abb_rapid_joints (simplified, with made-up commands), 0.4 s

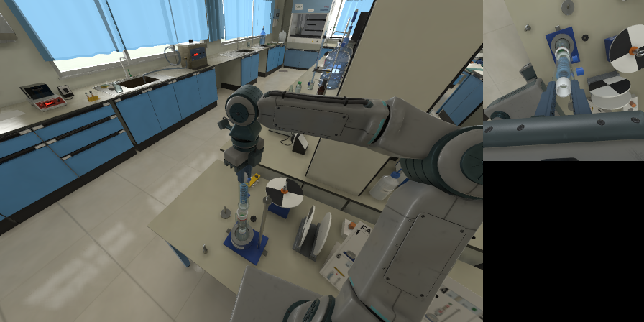R joints 26 39 108 106 -37 89 20, 321 283 476, 1 0 -100, 92 -38 1, 21. Torso joints 565. Base. Camera 2 180 843, 70 25 -67, 34 -94 0
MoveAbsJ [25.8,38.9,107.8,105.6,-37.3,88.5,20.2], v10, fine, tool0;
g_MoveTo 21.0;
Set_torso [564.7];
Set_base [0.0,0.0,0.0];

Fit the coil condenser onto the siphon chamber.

MoveAbsJ [24.7,38.8,107.3,105.6,-37.2,88.1,19.9], v20, fine, tool0;
g_MoveTo 0.2;
